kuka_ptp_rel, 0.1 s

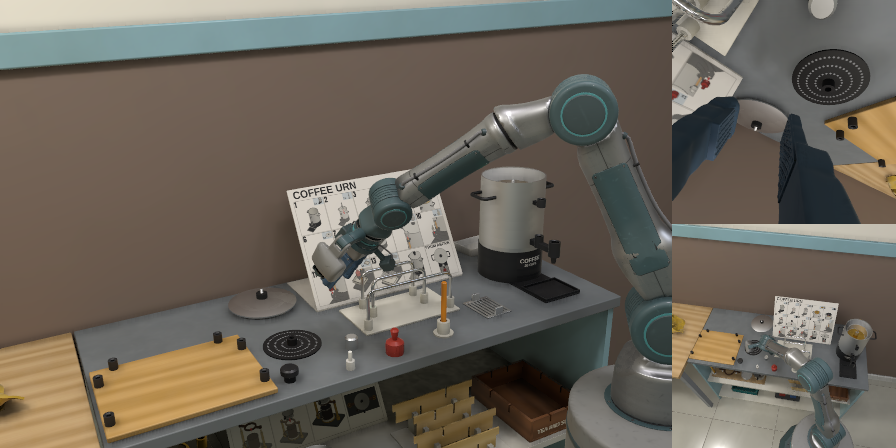R joints -50 18 107 -37 22 51, 488 455 965, 55 30 -78, -48 87 0, 42. Torso joints 43. Base. Camera -736 950 1550, 87 -37 -33, -40 -92 -4

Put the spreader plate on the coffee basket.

PTP_REL {A1 -1.23, A2 2.35, A3 -0.64, A4 -5.47, A5 -1.21, A6 5.39}
